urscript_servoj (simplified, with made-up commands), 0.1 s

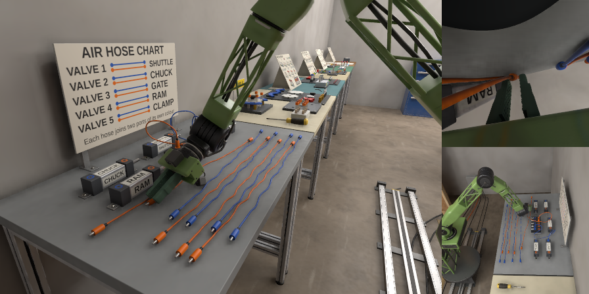R joints -7 42 110 94 54 32, 859 290 12, 22 84 -50, -97 25 0, 17. Torso joints 541. Base. Camera 472 704 371, 41 -83 -37, -90 -44 1
servoj([-0.1168, 0.7390, 1.9268, 1.6366, 0.9427, 0.5554])
rq_move(212)
set_torso([0.541])
set_base([0.000, 0.000, 0.0000])

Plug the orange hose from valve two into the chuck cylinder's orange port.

servoj([-0.1169, 0.7421, 1.9260, 1.6371, 0.9433, 0.5540])
